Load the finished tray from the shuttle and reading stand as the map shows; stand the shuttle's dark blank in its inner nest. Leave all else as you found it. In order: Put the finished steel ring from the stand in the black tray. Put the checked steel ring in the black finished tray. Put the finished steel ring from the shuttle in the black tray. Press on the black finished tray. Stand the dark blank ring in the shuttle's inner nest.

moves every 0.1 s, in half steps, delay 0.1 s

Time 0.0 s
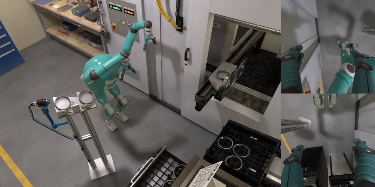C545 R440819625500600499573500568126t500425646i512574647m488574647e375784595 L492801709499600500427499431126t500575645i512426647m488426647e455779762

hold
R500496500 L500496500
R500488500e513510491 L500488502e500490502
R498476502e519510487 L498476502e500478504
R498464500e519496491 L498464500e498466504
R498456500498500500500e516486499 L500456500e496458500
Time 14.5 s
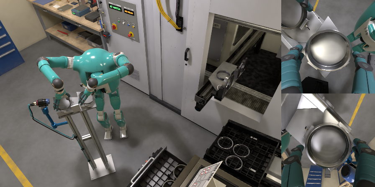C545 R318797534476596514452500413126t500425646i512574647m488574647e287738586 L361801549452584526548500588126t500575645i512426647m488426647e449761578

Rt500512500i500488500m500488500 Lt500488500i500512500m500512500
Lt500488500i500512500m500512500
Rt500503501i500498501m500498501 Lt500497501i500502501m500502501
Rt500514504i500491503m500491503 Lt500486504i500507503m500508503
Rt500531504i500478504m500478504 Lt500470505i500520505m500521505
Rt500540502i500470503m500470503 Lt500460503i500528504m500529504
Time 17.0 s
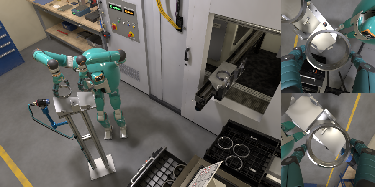C545 R326771542495600492457491410112t500435647i512564648m488564648e277728600 L367770555487599509544498590112t500565647i512436648m488436648e435735589

R500498502500500500500
hold
hold
R502498500
hold
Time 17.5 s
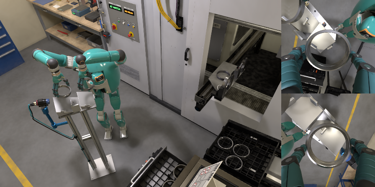C545 R325771542496600492457490410112t500435647i512564648m488564648e277728600 L367770555487599509544498590112t500565647i512436648m488436648e435736588

L502500500
hold
hold
hold
B500501501
B501504503
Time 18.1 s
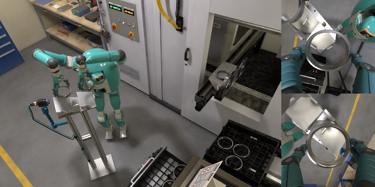C545 R326771542496600492458491410112t500435647i512564648m488564648e277728600 L367770555487599509544498590112t500565647i512436648m488436648e436736588

Lt500461500i500531502m500531502 B502508507
B503513511
B504517514
L504498500 B505521517
B506524520
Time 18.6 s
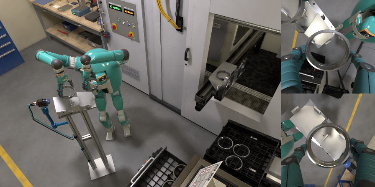C545 R338771539496600492462491408112t500435647i512564648m488564648e288728595 L379770554486599508540498592112t500565647i512436648m488436648e446736590

B507527522
B507530524
B508533527
R502496502 B508535529
B509536530
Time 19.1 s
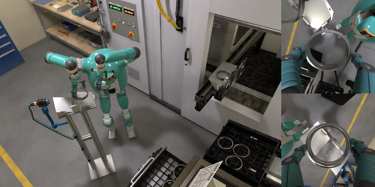C545 R367771534497600491471491405112t500435647i512564648m488564648e311728584 L406770553485599507531498595112t500565647i512436648m488436648e469736595

B509537530
B509538531
B509538531
B509537531
B508536530
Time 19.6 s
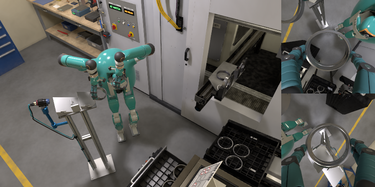C545 R402771531498600491482491402112t500435647i512564648m488564648e341728575 L439770554485599505519498598112t500565647i512436648m488436648e496736604

B508535528
B508533527
B508530525
B507527523
B506524520
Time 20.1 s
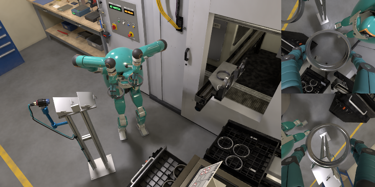C545 R433771532498600491492491401112t500435647i512564648m488564648e366728569 L467770559484599504509498600112t500565647i512436648m488436648e519736614

B505521517
B504517514
B503513510
B502508507
B501504504
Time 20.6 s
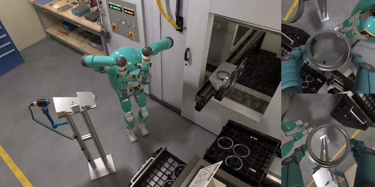C545 R447771534499600491497491401112t500435647i512564648m488564648e379728568 L480770563484599503505498600112t500565647i512436648m488436648e529736620

B503502502
B508501503
B515503506
B523505510
B531506514
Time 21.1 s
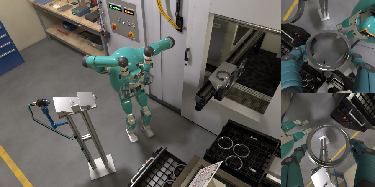C545 R452771530500600490499490400112t500435647i512564648m488564648e385728562 L485770559484599502503498600112t500565647i512436648m488436648e534736617

B538507517
B544509520
B550511522
B555512524
B559512526
